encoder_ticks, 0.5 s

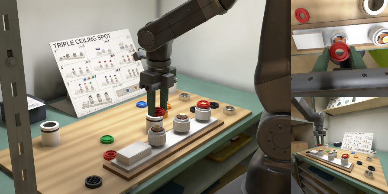R joints -25 16 106 0 57 20, 405 89 156, 0 0 -100, 9 -100 0, 43. Torso joints 469. Base. Camera -293 792 574, 68 -64 -36, -68 -73 1
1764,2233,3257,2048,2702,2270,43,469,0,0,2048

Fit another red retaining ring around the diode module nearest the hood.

1765,2269,3282,2047,2641,2269,33,469,0,0,2048
